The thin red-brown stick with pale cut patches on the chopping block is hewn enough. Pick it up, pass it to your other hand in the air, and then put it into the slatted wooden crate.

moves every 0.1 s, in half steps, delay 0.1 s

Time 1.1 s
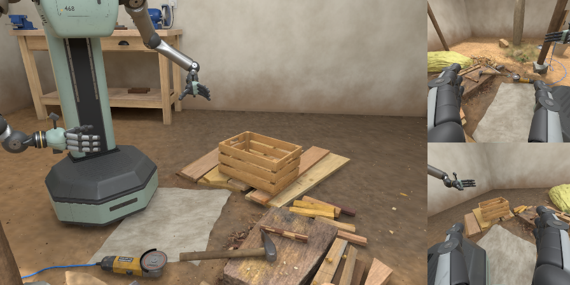C523 R388590495586510550549510414126t500425645i523574647m500574647r477574647e281524490 L476582617512521403401510490126t500576645i523426647m500426647r477426647e412515680

hold
L498498501i500498499r500498499
Li500490495r500490495
R498498501 Li500486493r500486493
R498498501 Li500480489r500480489
Li500484491r500484491
L500500500i500487491r500487491
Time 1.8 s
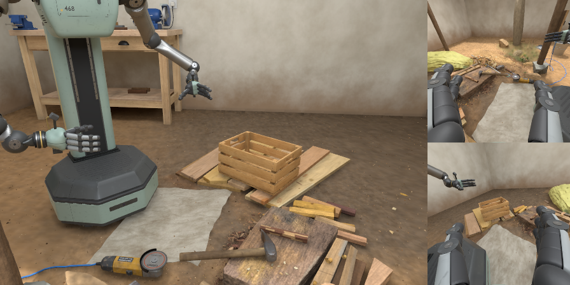C523 R388590495586510550549510414126t500425645i523574647m500574647r477574647e281524490 L476582618512521403401510490126t500576645i523413640m500426647r477413640e412515680

Li500491492r500491492
hold
hold
Ri500503499r500503499
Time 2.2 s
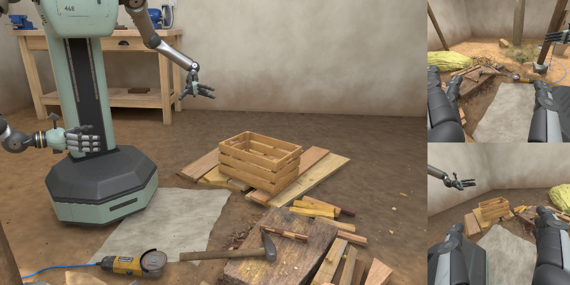C523 R388590495586510550549510414126t500425645i523574647m500574647r477574647e281524490 L476582618512521403401510490126t500576645i523400631m500426647r477400631e412515680

Ri500511495r500511495 Li500499500r500499500
Ri500517491r500517491
Ri500520489r500520489
hold
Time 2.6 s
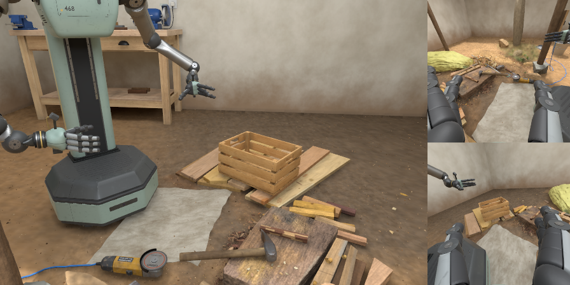C523 R388590495586510550549510414126t500425645i523582643m500574647r477582643e281524490 L476582618512521403401510490126t500576645i523397628m500426647r477397628e412515680

Ri500513490r500513490
Ri500507494r500507494
Ri500504497r500504497
Ri500505496r500505496
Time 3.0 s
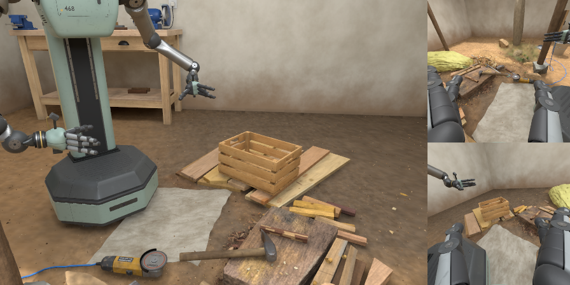C523 R388590495586510550549510414126t500424645i523598633m500574647r477598633e281524490 L476582618512521403401510490126t500576645i523398629m500426647r477398629e412515680

R505488490499504503500t500504500m500496500 L509494488501498502500t500496500m500504500
R517472473499512506500t500507500m500493500 L522486468503492505500t500493500m500508500
R528454457497520511500t500510500m500490500 L538480446507488507500t500490500m500510500
R538440444496526517500t500511500m500490500 L551474431510484508500t500489500m500510500
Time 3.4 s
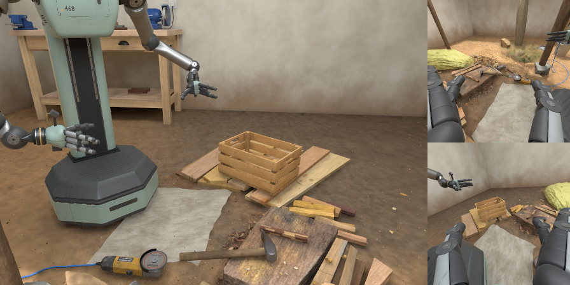C523 R390586491588514545544511411121t500429645i523601631m500568647r477601631e278523491 L479580613515523404401507486121t500571645i523398629m500432647r477398629e410517678

R543432436496528517500t500510500m500489500 L558468422511480510500t500490500m500510500
R545428432496530517500t500508500m500489500 L560466418510480513500t500492500m500511500
R546428434496530517500t500506499m500489499 L561468420510480513500t500494500m500511500
R547428436496530517500t500506499m500489499e500490488 L561470420509480511500t500495499m500511500
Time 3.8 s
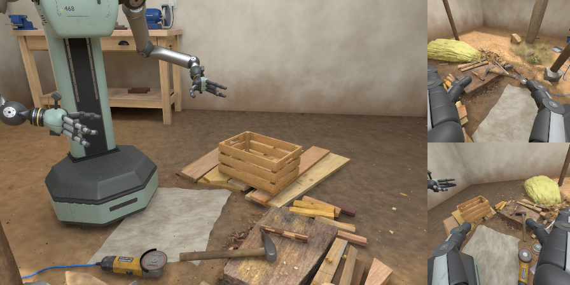C523 R400572476593527525522513403098t500440646i523601631m500555647r477601631e273521493 L493574596526532409404501473098t500560646i523398629m500444647r477398629e404526670

R548428433497532518500t500506500m500489500 L562468417509480511500t500494499m500511500
R546430434495530519500t500507500m500489500 L560468418512480512500t500493499m500511500
R547430436494530518500t500508500m500494500 L560468421512480512500t500492500m500510500
R547428436494530518500t500509500m500495500 L562468417510480513500t500491500m500505500
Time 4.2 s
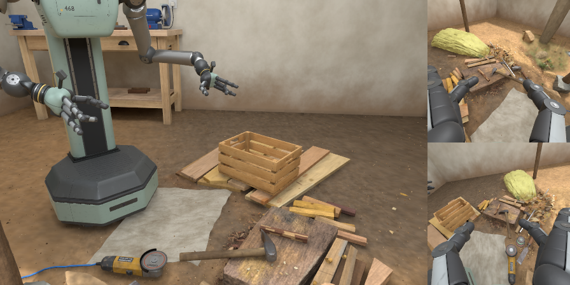C523 R411556461592540502498511401079t500446645i523601631m500543647r477601631e275520489 L507568578536541416409495459079t500554645i523398629m500457647r477398629e409533660

R547430436497530518500t500509500m500496500 L560470418510480513500t500491500m500504500
R547430436497530518500t500509500 L561468420511480510500t500491500
R546430434494530518500t500498500m500498500 L560468421511480510500t500502500
R546430434494530518500t500505500i500500499m500487499r500500499 L560468421512480512500t500496500i500501501m500513498r500501501
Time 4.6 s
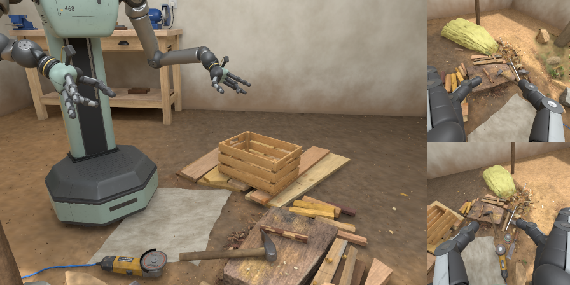C523 R422542445583552481474506404066t500455645i523601631m500539646r477601631e288519481 L521561560544551426417490445065t500545645i523398629m500461647r477398629e422538649

R549432435495530519500t500500499i500501498m500499500r500501498 L560468418512482512500t500499500i500500499m500501500r500500499
R548430433495532519500t500504499m500501500e627484467 L562466417509480511500t500496500m500498500
R543436441496528517500t500504500e634494488 L561468420509480511500t500495500i500499499r500499499
R537442449497524514500t500504500e625492501 L560468421510480513500i500496496r500496496
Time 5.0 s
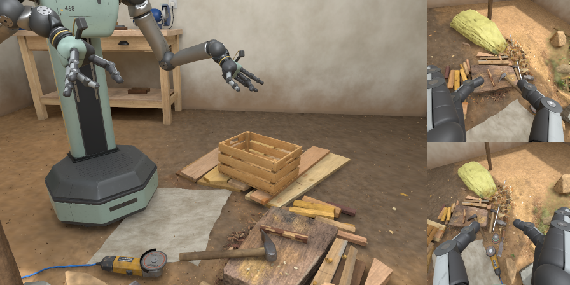C523 R432527430569561461452498412061t500457645i523598633m500536646r477598633e311516472 L535555542549560437427488432062t500543645i523400632m500464647r477400632e441538633

R529454459497520511500e605488506 L560464418512480512500i500496496r500496496
R520468471498514508500i500504496r500504496e576492510 L560466418512482512500
R509480485499508506500e546496507 L560466418509482511500i500496497r500496497
L561464416509480511500
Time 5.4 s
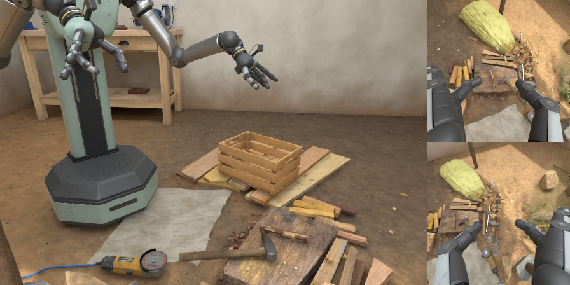C523 R438518422559565452442493419060t500460645i523598633m500537646r477598633e333514473 L549549524551570449439487422060t500540645i523400632m500462647r477400632e458532612

R497498499 L559466417511480510500i500497497r500497497
Ri500506494r500506494 L559466417511480510500i500499499r500499499
L556468423509482511500
L549470435508484509500
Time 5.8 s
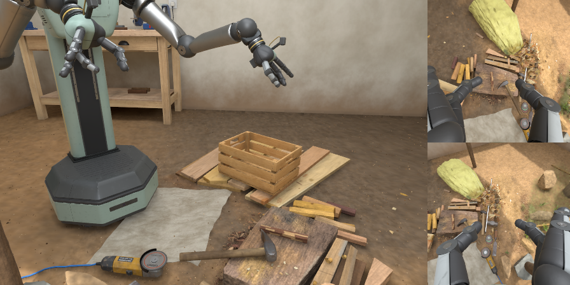C523 R438518421558565452442492419060t500460645i523598633m500537646r477598633e336514473 L563542506551578462453489413060t500540645i523397629m500462647r477397629e471517591

Ri500504496r500504496 L538476451506488506500
L526482465504492502500
L514490480501494502500
hold
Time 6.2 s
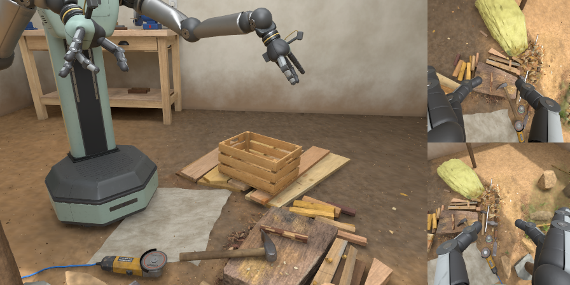C523 R438518421558565452442492419060t500460645i523599633m500537646r477599633e335514473 L571538497549582470460491409060t500540645i523397629m500462647r477397629e477499576

hold
Ri500504496r500504496
R498498501 L498498501
hold
hold
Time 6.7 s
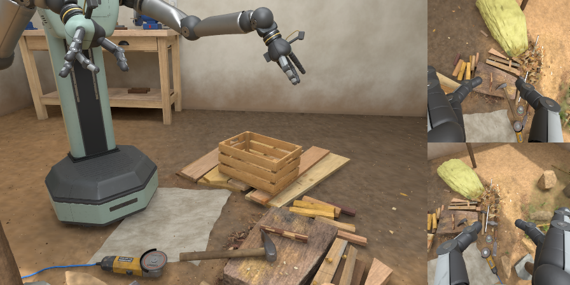C523 R438518421558565452442492419060t500460645i523598633m500537646r477598633e335514473 L571539496549582470461490408060t500540645i523397629m500462647r477397629e477497574

R497496502i500504496r500504496
hold
hold
hold
R498500501i500504496r500504496 L497500502
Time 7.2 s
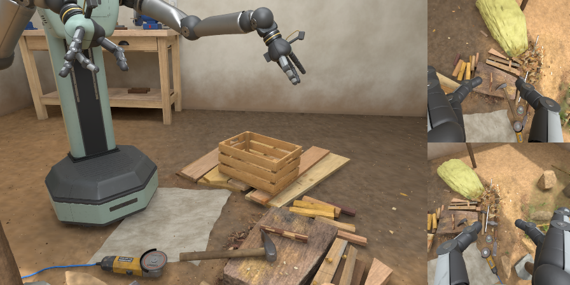C523 R438518421558565452442492419060t500460645i523598633m500537646r477598633e335514473 L571538496550582470461490408060t500540645i523397629m500462647r477397629e477497574

R498504501i500506494 L497504502
R497512502e503514501 L497510502e503502498
R497520502e504524500 L497518499e505512497
R498528501i500504496r500504496e503530498 L498526501e502524496
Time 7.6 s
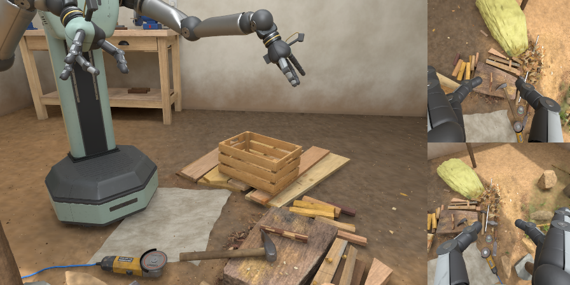C523 R438520422558566452442492419060t500460645i523599632m500537646r477598633e335515473 L571541496550582470461490408060t500540645i523397629m500462647r477397629e477498575

R499530498e502532499 L497532502e500530496
R498536501e500536500 L497536502e500534496
R497544502e497542499 L497544502e500536496
R498550501e493544500 L498550501e500538496
